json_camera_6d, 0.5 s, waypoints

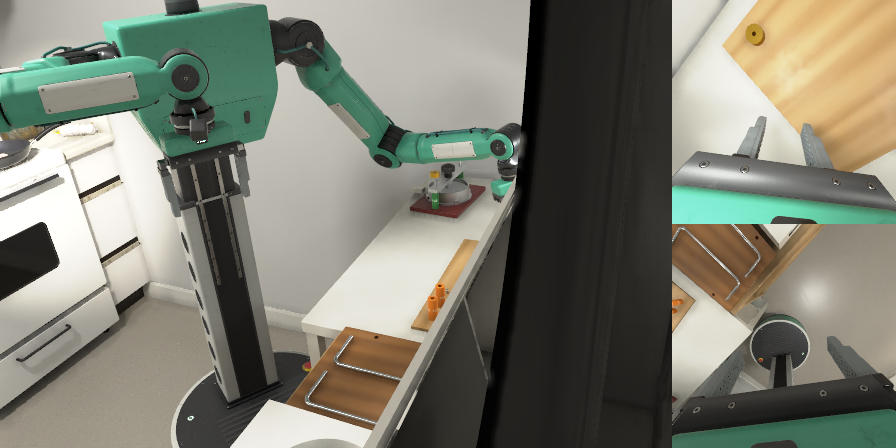R -210 -42 955, 10 89 43, -87 29 -39, 110. L 460 -4 1380, 30 89 33, -94 34 -5, 46. Base. Camera 724, -11 -89 -43
{"right": {"position": [-0.210, -0.042, 0.955], "rotation": [0.476, 0.338, -0.812, -0.873, 0.292, -0.390], "gripper": 0.110}, "left": {"position": [0.460, -0.004, 1.380], "rotation": [0.152, 0.295, -0.943, -0.941, 0.336, -0.047], "gripper": 0.046}, "base": [0.000, 0.000, 0.000]}

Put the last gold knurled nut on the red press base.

{"right": {"position": [-0.211, -0.042, 0.955], "rotation": [0.476, 0.339, -0.812, -0.873, 0.293, -0.389], "gripper": 0.110}, "left": {"position": [0.524, 0.061, 1.325], "rotation": [0.454, 0.159, -0.877, -0.834, 0.423, -0.356], "gripper": 0.046}, "base": [0.000, 0.000, 0.000]}
